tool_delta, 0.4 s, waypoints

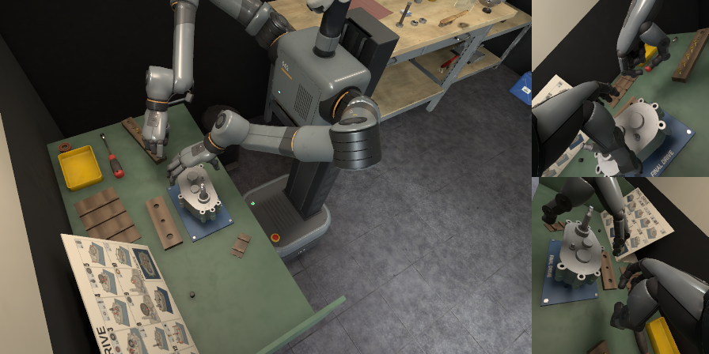R -248 827 657, 0 100 0, -15 0 -99, 14, tips 17 25 108, 26 67 109, 6 44 75, -13 40 67. L -137 813 572, -2 100 -2, 96 2 27, 96, tips 17 22 117, 30 -115 118, 6 -116 119, -19 -116 116. Base. Camera 1807, 8 82 57, 99 -10 0

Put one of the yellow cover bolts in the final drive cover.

R498498502500500500501t501501500i500500500m500500499r500500500 L497499499500500501500t500500501i501499500m500501500r500501500 B500500500
